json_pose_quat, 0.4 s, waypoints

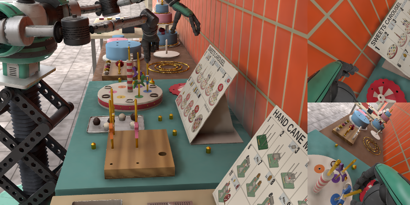R 508 157 162, 0 0 -100, -19 98 0, 19, tips 13 22 124, 21 56 125, 6 57 125, -10 40 66, -22 39 60. L 656 298 260, -1 0 -100, -98 20 1, 96, tips 15 12 123, 21 -106 124, 4 -106 125, -13 -107 122, -28 -104 102. Base. Camera 858 -1389 573, -19 91 -37, 98 20 -1
{"right": {"position": [0.508, 0.157, 0.162], "rotation": [0.000, -0.096, 0.995, -0.002], "gripper": 0.019, "thumb": [0.013, 0.022, 0.124], "index": [0.021, 0.056, 0.125], "middle": [0.006, 0.057, 0.125], "ring": [-0.010, 0.040, 0.066], "little": [-0.022, 0.039, 0.060]}, "left": {"position": [0.656, 0.298, 0.260], "rotation": [0.002, 0.632, -0.775, -0.002], "gripper": 0.096, "thumb": [0.015, 0.012, 0.123], "index": [0.021, -0.106, 0.124], "middle": [0.004, -0.106, 0.125], "ring": [-0.013, -0.107, 0.122], "little": [-0.028, -0.104, 0.102]}, "base": [0.000, 0.000, 0.000]}

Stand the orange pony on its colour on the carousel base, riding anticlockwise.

{"right": {"position": [0.507, 0.160, 0.169], "gripper": 0.021, "thumb": [0.012, 0.021, 0.124], "index": [0.021, 0.056, 0.126], "little": [-0.021, 0.039, 0.060]}, "left": {"rotation": [0.001, 0.633, -0.774, -0.006]}, "base": [0.000, 0.000, -0.001]}
